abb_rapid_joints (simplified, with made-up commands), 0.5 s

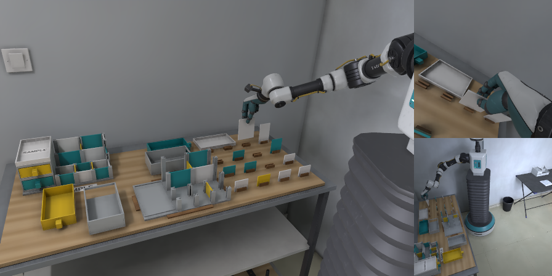R joints -20 67 91 27 -54 88, 373 -637 149, 13 6 -99, 41 -91 0, 0, tips 15 39 124, 24 52 126, 6 54 125, -9 41 58, -21 40 53. Torso joints 438. Base. Camera 535 656 692, 1 -90 -44, -100 -3 3
MoveAbsJ [-19.5,66.6,91.2,27.0,-54.4,88.2], v10, fine, tool0;
g_MoveTo 0.0;
Set_thumb [14.6,38.8,124.1];
Set_index [23.9,52.5,125.9];
Set_middle [6.1,53.6,124.8];
Set_ring [-9.5,41.2,57.7];
Set_little [-21.2,40.1,52.8];
Set_torso [437.9];
Set_base [0.0,0.0,0.0];

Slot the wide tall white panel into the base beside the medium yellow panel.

MoveAbsJ [6.6,44.7,92.5,12.3,-77.0,71.3], v300, fine, tool0;
Set_thumb [16.0,52.6,119.2];
Set_index [21.9,44.8,123.0];
Set_middle [5.4,48.3,122.8];
Set_ring [-10.0,41.8,56.5];
Set_little [-21.0,40.6,51.8];
Set_base [0.2,0.2,0.0];
